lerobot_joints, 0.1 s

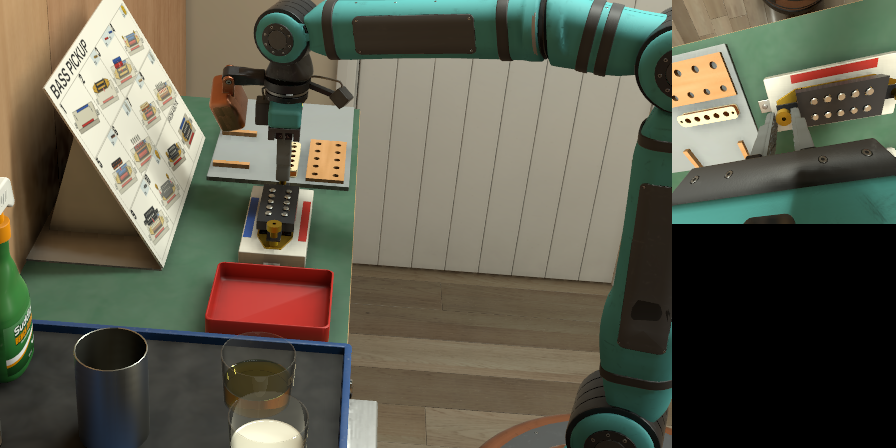R joints 15 -2 104 0 78 -20, 610 -150 65, 0 0 -100, -8 100 0, 21. Camera 448 1371 858, 4 -86 -50, -99 -9 7
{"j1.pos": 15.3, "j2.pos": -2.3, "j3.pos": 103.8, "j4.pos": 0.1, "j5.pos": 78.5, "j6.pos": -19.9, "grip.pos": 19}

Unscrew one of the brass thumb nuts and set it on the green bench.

{"j1.pos": 15.2, "j2.pos": -2.3, "j3.pos": 103.7, "j4.pos": 0.0, "j5.pos": 78.6, "j6.pos": -54.9, "grip.pos": 10}
